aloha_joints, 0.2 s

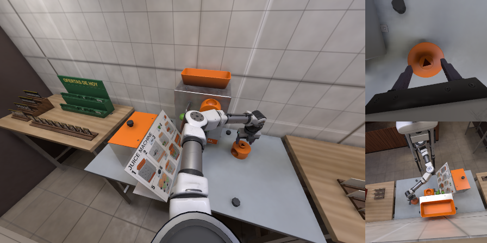R joints -16 92 103 77 -89 -71 110, 835 -235 110, 15 -5 -99, 14 -99 7, 72. Torso joints 677. Base. Camera 252 21 717, 74 19 -65, 24 -97 0
[-0.274, 1.612, 1.803, 1.337, -1.559, -1.239, 1.914, 0.65, 0.677, 0.000, 0.000, 0.000]

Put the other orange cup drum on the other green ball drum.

[-0.183, 1.570, 1.789, 1.141, -1.652, -1.351, 2.040, 0.65, 0.677, 0.000, 0.000, 0.000]
